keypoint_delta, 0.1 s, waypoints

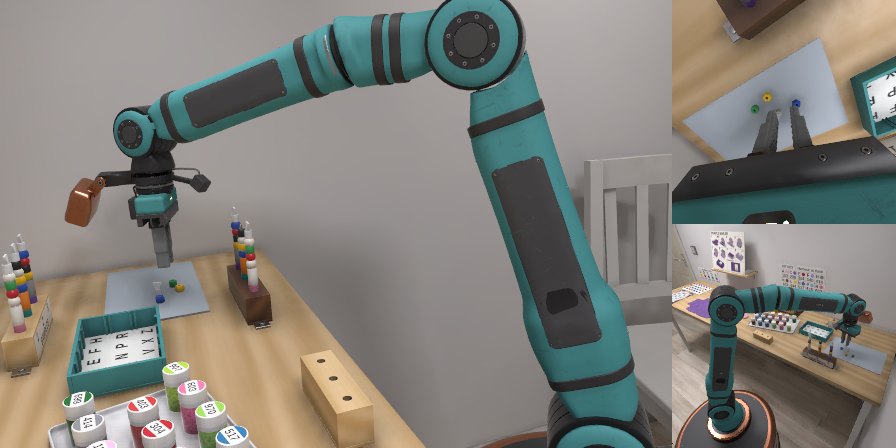R -320 301 979, 1 100 -1, 7 -1 -100, 18. Base. Camera 379, -1 25 97, 100 6 0

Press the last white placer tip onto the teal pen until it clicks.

R481522511501499502495500502 B500499500
